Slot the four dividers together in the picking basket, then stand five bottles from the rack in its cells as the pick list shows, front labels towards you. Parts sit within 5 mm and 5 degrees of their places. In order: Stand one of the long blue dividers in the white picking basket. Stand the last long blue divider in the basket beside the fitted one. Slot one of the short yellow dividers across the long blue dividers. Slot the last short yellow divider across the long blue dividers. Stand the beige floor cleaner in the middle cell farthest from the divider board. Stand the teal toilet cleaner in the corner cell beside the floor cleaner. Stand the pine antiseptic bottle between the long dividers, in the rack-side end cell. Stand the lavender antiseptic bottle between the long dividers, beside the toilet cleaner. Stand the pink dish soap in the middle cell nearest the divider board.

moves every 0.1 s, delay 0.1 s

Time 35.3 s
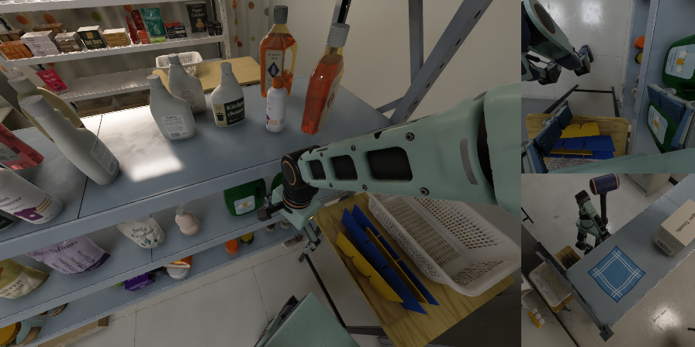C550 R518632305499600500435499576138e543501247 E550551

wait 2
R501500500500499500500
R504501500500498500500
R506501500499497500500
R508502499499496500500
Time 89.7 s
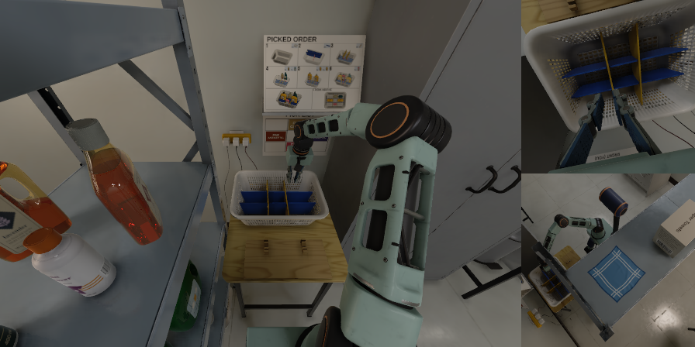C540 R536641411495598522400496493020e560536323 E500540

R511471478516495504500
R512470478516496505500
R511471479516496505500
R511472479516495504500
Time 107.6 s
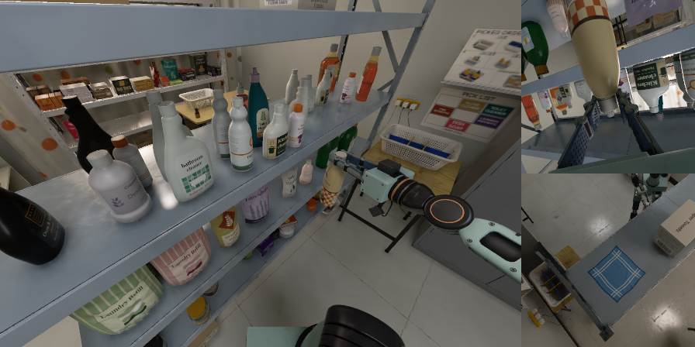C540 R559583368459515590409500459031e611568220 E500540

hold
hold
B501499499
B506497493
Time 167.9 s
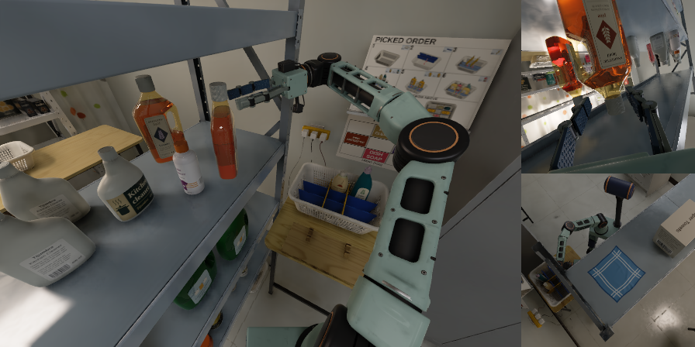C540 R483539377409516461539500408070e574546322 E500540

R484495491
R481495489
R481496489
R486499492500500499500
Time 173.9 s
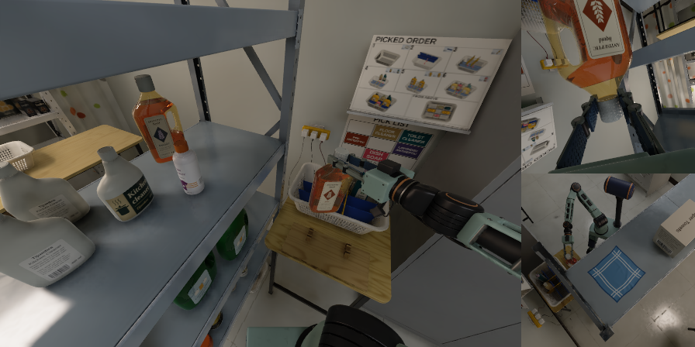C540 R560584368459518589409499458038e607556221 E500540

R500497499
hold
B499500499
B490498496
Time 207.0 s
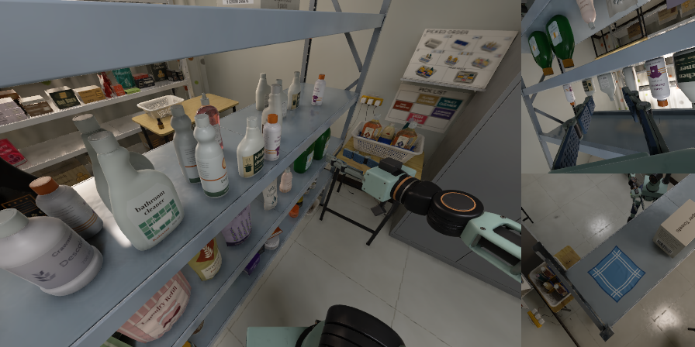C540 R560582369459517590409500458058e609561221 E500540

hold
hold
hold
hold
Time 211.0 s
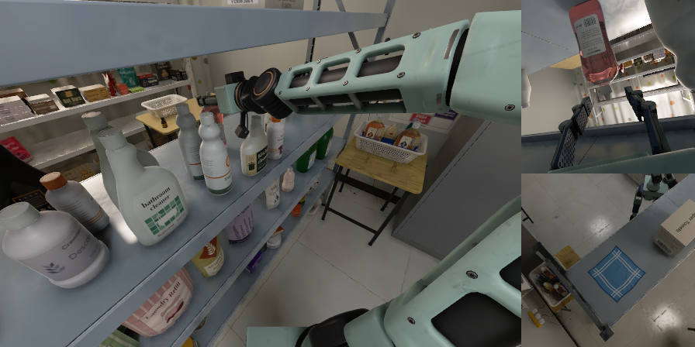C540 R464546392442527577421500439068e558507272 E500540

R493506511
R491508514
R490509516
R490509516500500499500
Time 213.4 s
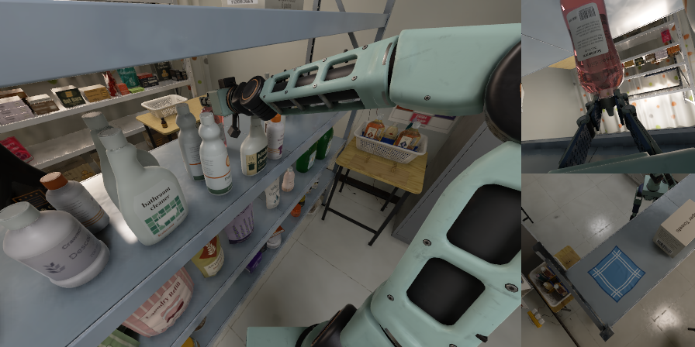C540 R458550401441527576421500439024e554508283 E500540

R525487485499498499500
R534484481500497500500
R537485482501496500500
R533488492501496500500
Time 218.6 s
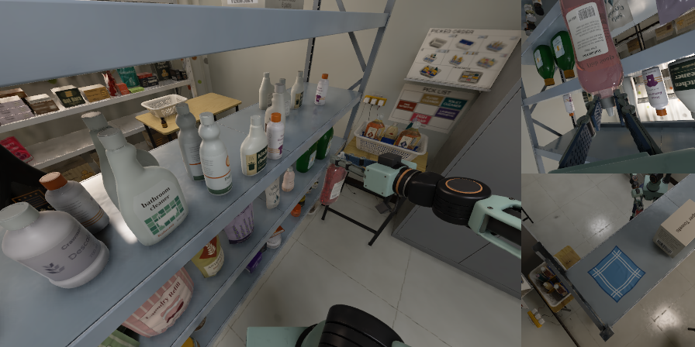C540 R560584368460529587409500458024e601545222 E500540

B507495498
B512492497
B518488496
B523485495
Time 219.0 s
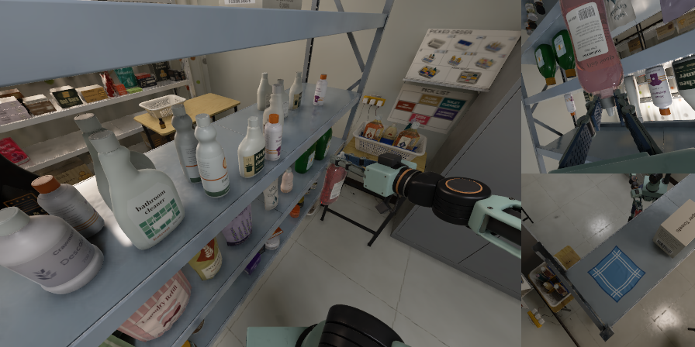C540 R560584368460529587409500458024e601545222 E500540

B527481494
B531478493
B536475491
B540473490
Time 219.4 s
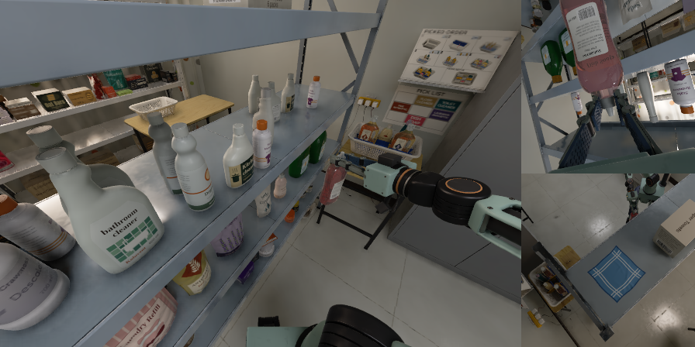C540 R560584368460529587409500458024e603545224 E500540

B543471490
B545469490
B548466489
B551464488
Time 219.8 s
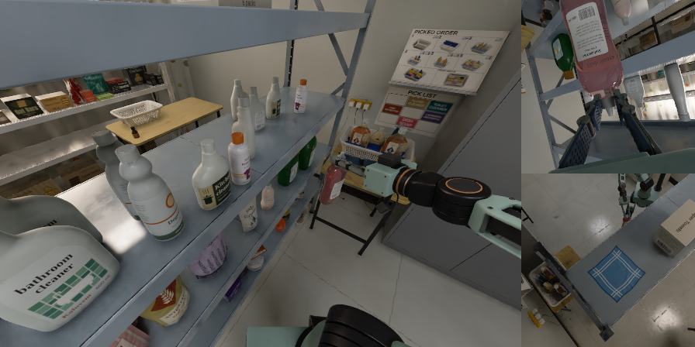C540 R560584368460529587409500458024e601545222 E500540

B553463487
B555462487
B556462487
B556462487
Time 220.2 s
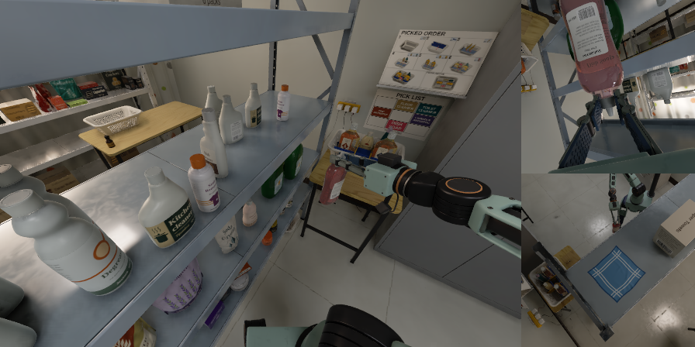C540 R560584368460529587409500458024e601545222 E500540

B557460487
B556461487
B555461487
B554462487
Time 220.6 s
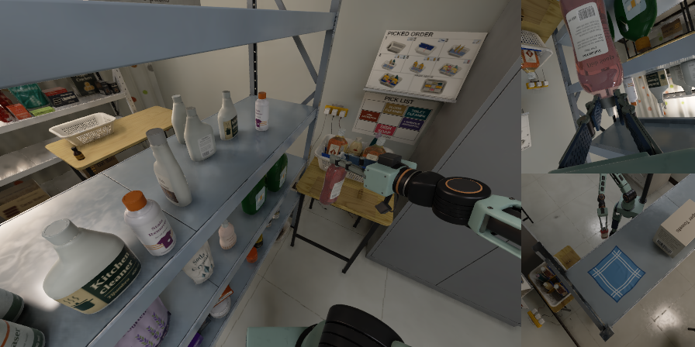C540 R560584368460529587409500458024e601545222 E500540

B552464488
B551465488
B549466488
B545469489
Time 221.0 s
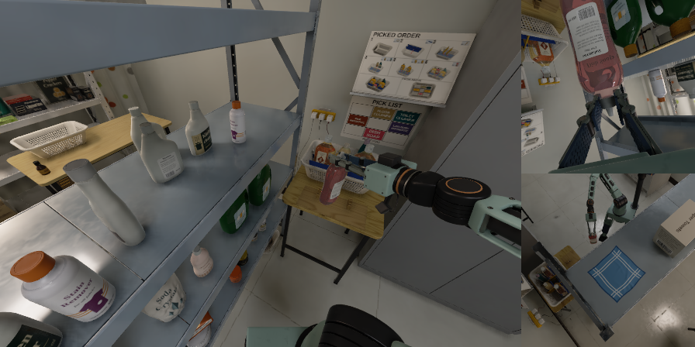C540 R560584368460529587409500458024e603545224 E500540

B542471490
B539473491
B535476492
B530479493
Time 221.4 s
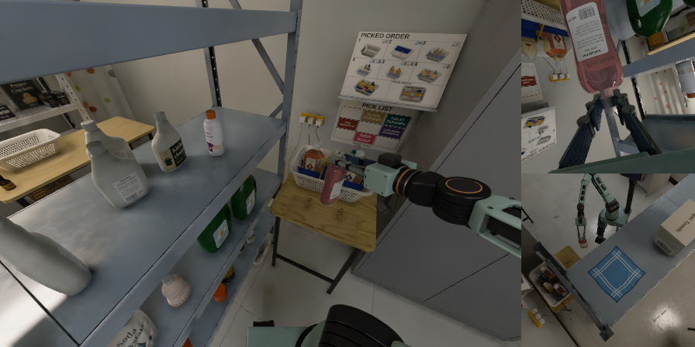C540 R560584368460529587409500458024e602545223 E500540

B525483494
B521486495
B517489496
B512492497
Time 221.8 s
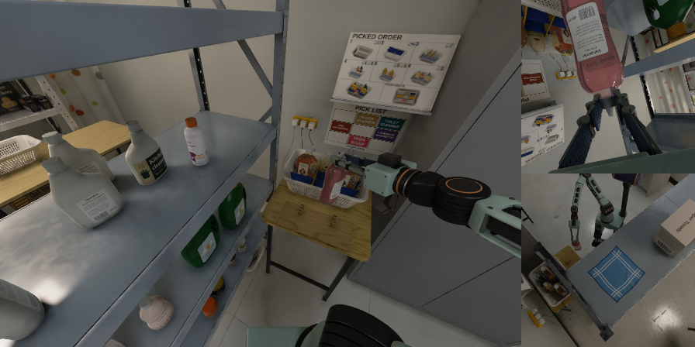C540 R560584368460529587409500458024e602545222 E500540

B506495499
hold
hold
hold
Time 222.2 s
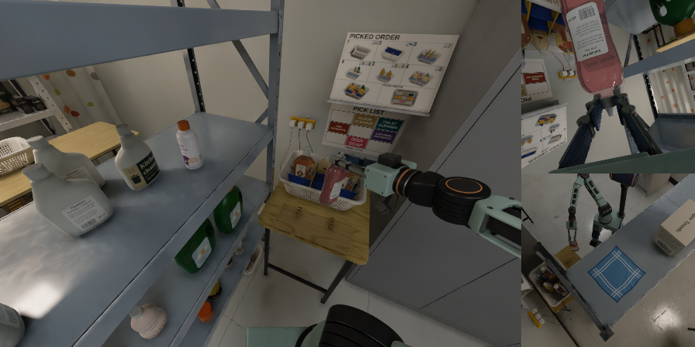C540 R560584368460529587409500458024e601545222 E500540

hold
hold
R500504501500498500500
R501510504500496500500
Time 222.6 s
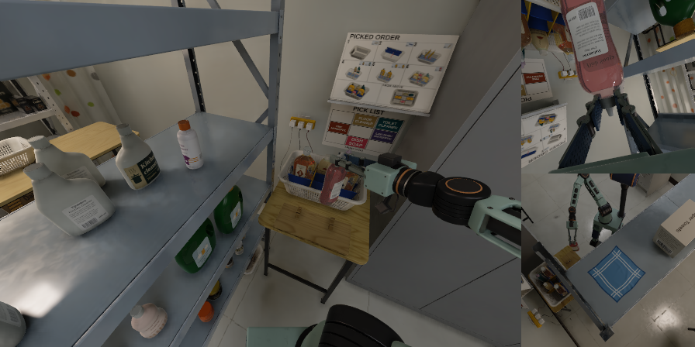C540 R560584368460529587409500458024e601545222 E500540

R502519508500492501500
R502528510500488500500
R502538513500485500500
R502542515500484500500
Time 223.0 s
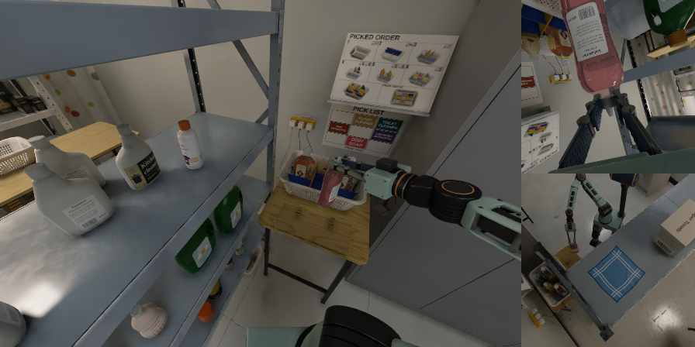C540 R560594372447528580417500445024e612557233 E500540

R502545516500483500500
R502545516500483500500
R502544516500483500500
R502543515500483500500
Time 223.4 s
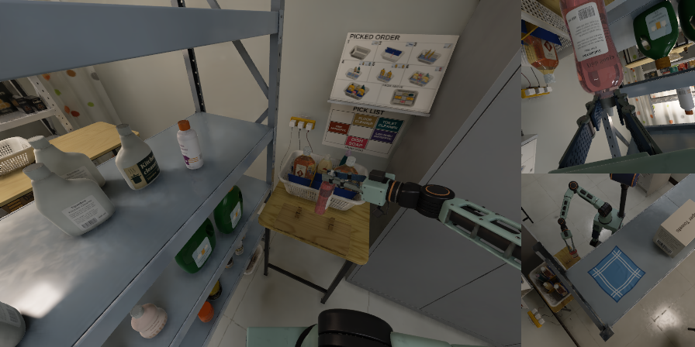C540 R561611378429527565432499427024e619570247 E500540

R502544515500483500500
R502544515500483500500
R502543513500486500500
R501542510501490500500
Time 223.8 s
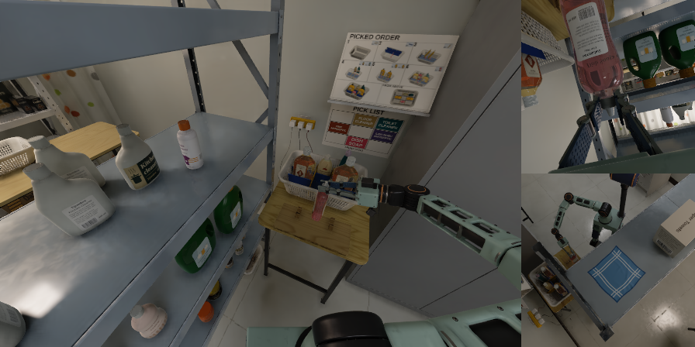C540 R562630385414526544454499411024e621586270 E500540

R500540505501494499500
R500538502
R500531500500500500500
R500523499
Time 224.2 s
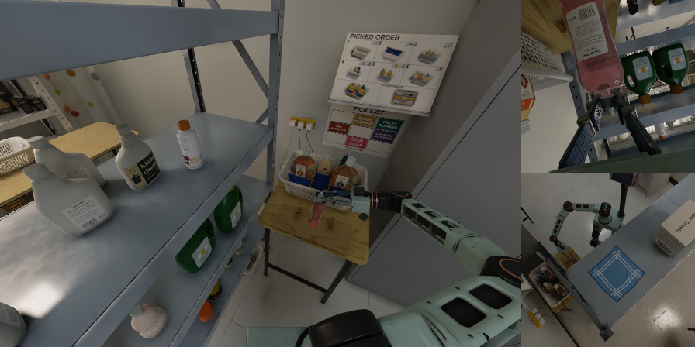C540 R562649388410526534465500407024e619599282 E500540

R500514499
R500508500
hold
R500509500499500499540
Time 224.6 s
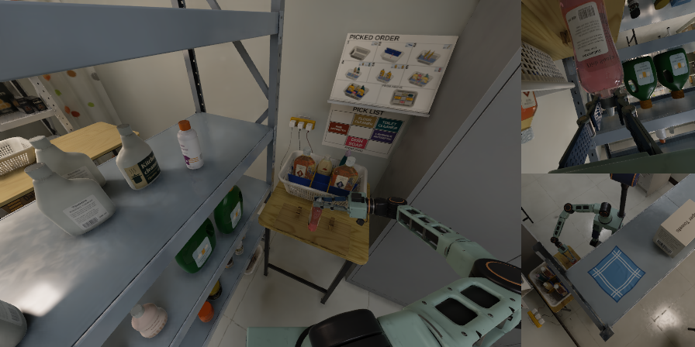C540 R563654389410525535464500407024e618603284 E500540

R500509500499500499540
R500509501499500499540
R500507501499500499540
R500503500499500499529
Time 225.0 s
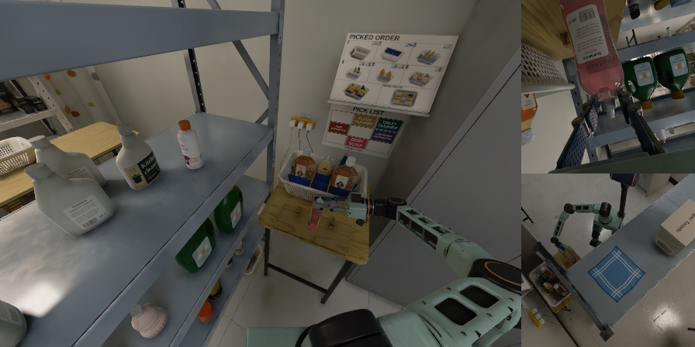C540 R563656388410525535464500407051e618604283 E500540

hold
hold
hold
hold
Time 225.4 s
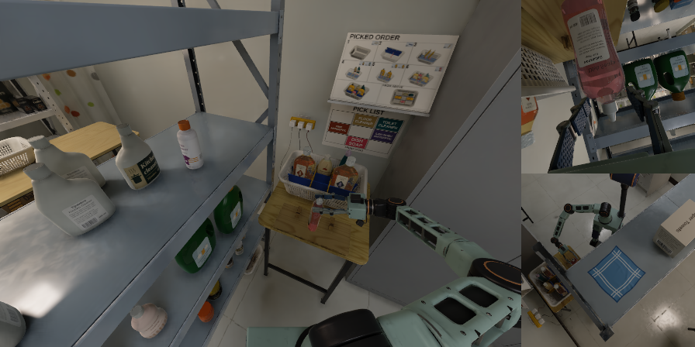C540 R563656388410526534464500407073e618603283 E500540

hold
hold
hold
R499499500
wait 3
R500500499500501499500
R500499499499504498500
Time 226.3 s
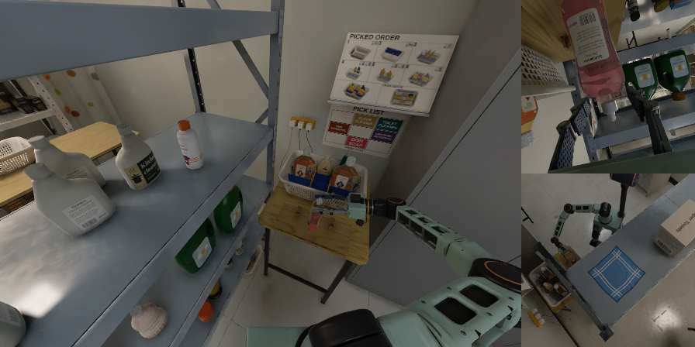C540 R562656388410526534464500407073e618603283 E500540

R500498500497507496500
R501498500496510494500
R501497499495513492500
R501496498495515491500
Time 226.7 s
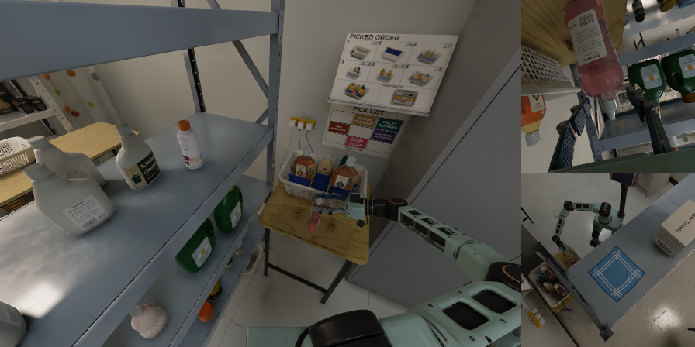C540 R562656388415533542455499411073e620597278 E500540

R501495499495515491500
R501496500494515492500
R501497500493515492500
R501497500493515492500
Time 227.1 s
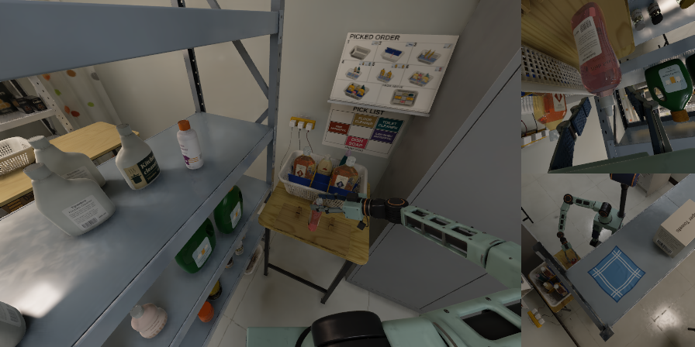C540 R563654387432547556436498423073e621581270 E500540

R500498500493515493500
R499498500492515494500
R499499500492515494500
R498499501492515494500
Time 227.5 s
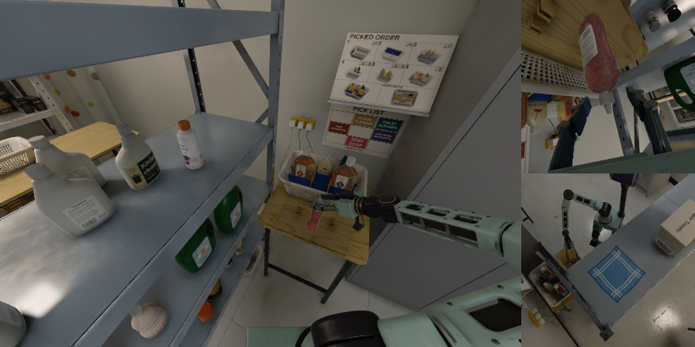C540 R563654387452560563420498441073e616562272 E500540

R499500501492515495500
R499499501492516496500
R499499500494517497500
R499499500496518498500
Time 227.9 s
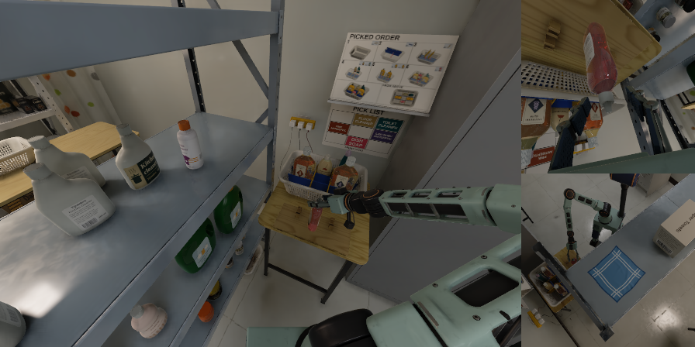C540 R563654387472571565408499462073e604544282 E500540

R499500500498518499500
R499500500499518499500e481487516
R499500501499518499500
R499500501499519500500
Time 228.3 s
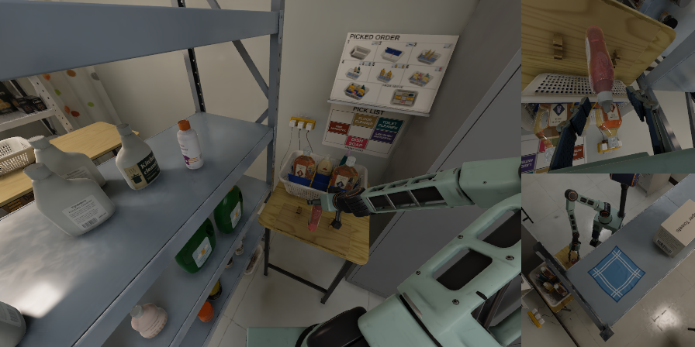C540 R562653387492574567401500488073e595535290 E500540

R499500501500519500500e484496518
R499500500500519500500
R499501500500518500500
R499500501500518500500
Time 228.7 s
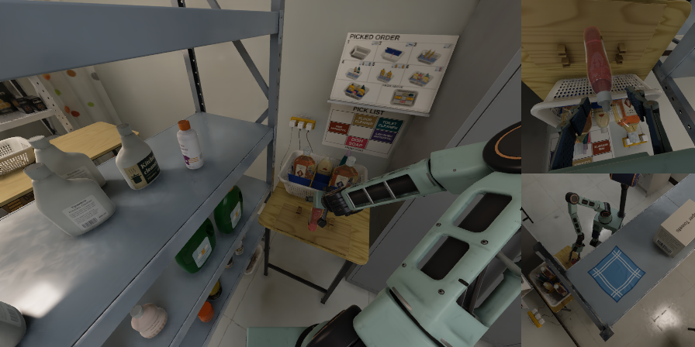C540 R562653387511574566402500517073e587533297 E500540

R499500501500519500500e483501520
R499500501499519500500
R499500501499519500500
R499500501500519500500e486506520
